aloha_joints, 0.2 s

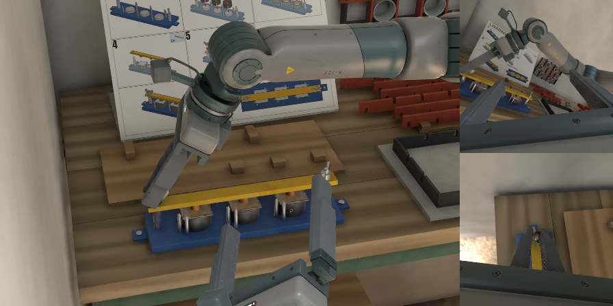R joints 70 -1 -77 74 -124 68 19, 694 210 77, 31 39 -87, 80 -60 1, 16. L joints -19 2 25 139 -87 60 -17, 436 195 190, 72 -67 14, -58 -49 64, 128. Torso joints 703. Base. Camera -111 658 740, 68 -50 -54, -60 -80 -1
[-0.331, 0.043, 0.444, 2.422, -1.525, 1.055, -0.304, 1.00, 1.217, -0.019, -1.339, 1.286, -2.158, 1.194, 0.335, 0.13, 0.703, 0.000, 0.000, 0.000]

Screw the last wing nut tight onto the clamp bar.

[-0.331, 0.043, 0.443, 2.422, -1.526, 1.055, -0.303, 1.00, 1.210, -0.030, -1.343, 1.306, -2.233, 1.227, 0.497, 0.06, 0.703, 0.000, 0.000, 0.001]
